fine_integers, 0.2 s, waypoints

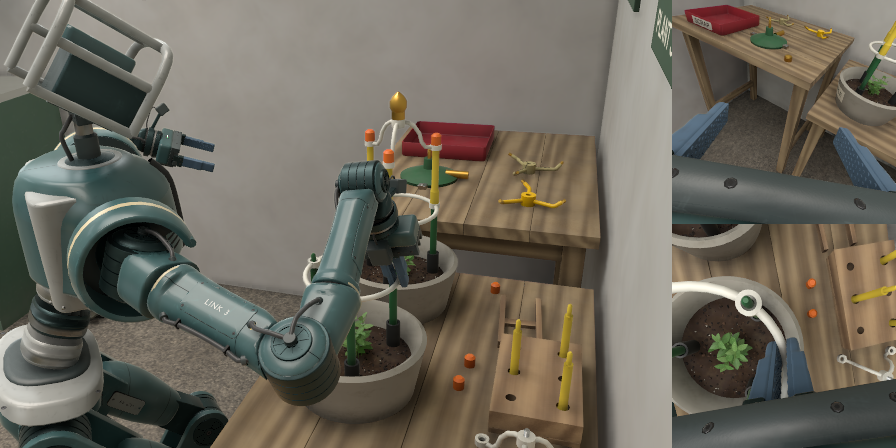R 452 -284 230, 35 11 -93, 72 -66 19, 8. L 320 401 265, 91 -23 -35, -28 -96 -9, 110. Base. Camera -28 -1110 776, 37 83 -42, 90 -43 -4
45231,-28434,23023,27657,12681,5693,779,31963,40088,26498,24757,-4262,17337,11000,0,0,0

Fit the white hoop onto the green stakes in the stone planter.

45183,-28346,22123,27663,12692,5710,0,31957,40085,26501,24757,-4263,17339,11000,17,21,-1
